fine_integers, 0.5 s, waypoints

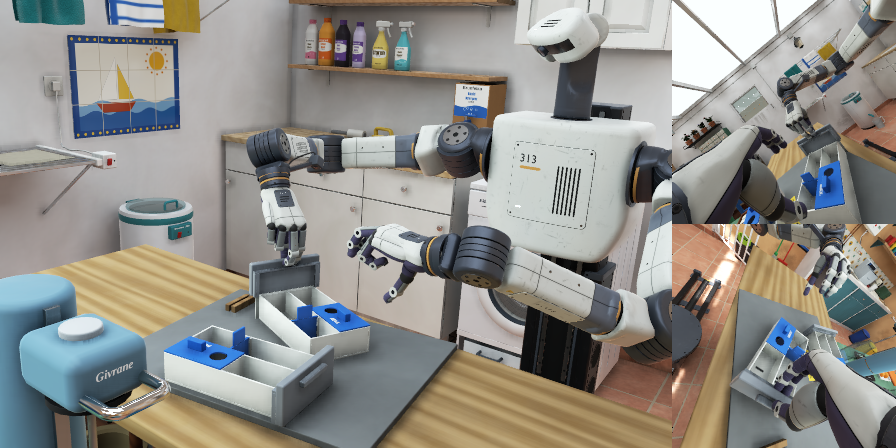R 466 -387 129, -3 -11 -99, 43 90 -12, 10, tips 14 32 124, 23 57 125, 6 58 125, -10 43 56, -22 42 51. L 539 -136 179, -7 -64 -77, 7 77 -64, 80, tips 15 1 124, 24 -94 125, 6 -94 125, -10 -40 66, -21 -39 59. Base. Camera 1386 418 541, -77 -58 -27, -61 79 4
46632,-38667,12885,-6854,-30533,1855,989,1447,3223,12404,2296,5655,12511,640,5769,12494,-991,4302,5601,-2180,4161,5056,53897,-13566,17899,-1303,-29134,10548,7983,1545,63,12423,2372,-9421,12540,590,-9419,12520,-994,-4020,6567,-2110,-3873,5920,0,0,0

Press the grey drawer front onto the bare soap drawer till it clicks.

46582,-38757,11950,-6855,-30535,1850,0,1582,4516,12008,2187,5005,12279,613,5378,12330,-1002,4325,5595,-2107,4083,5122,53915,-13556,17884,-1301,-29131,10549,7959,1536,58,12421,2375,-9400,12543,591,-9399,12519,-1008,-4018,6515,-2071,-3878,5920,-1,9,0
